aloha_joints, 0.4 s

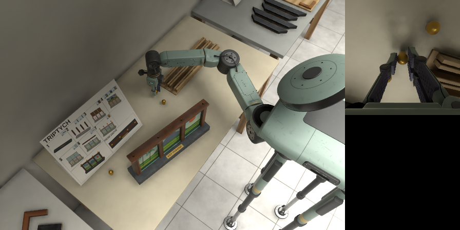R joints 37 102 -88 81 -79 94 27, 809 41 40, 0 -1 -100, 29 -96 1, 22. Torso joints 607. Base. Camera 154 764 1360, 32 -42 -85, -80 -60 0
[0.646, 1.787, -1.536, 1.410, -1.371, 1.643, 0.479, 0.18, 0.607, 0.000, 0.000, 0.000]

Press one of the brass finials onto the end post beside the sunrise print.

[0.706, 1.845, -1.393, 1.496, -1.255, 1.719, 0.566, 0.10, 0.607, 0.000, 0.000, 0.000]
